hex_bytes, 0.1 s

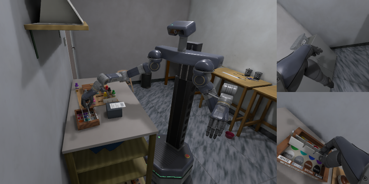R -354 593 940, -9 100 -3, -89 -9 -44, 0, tips 15 41 123, 23 52 125, 6 53 124, -10 43 56, -22 42 51. L 393 508 612, -12 98 -16, 58 20 79, 96, tips 15 12 123, 21 -106 124, 4 -106 125, -13 -107 122, -28 -104 102. Base. Camera 680, 1 44 90, 100 -3 0

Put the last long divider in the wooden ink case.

7FE7F981B7DB7F27FEFFF800800800800800800800800800800800800800800800800800800800800800000800800800800800800800800800800800800800800800800800800
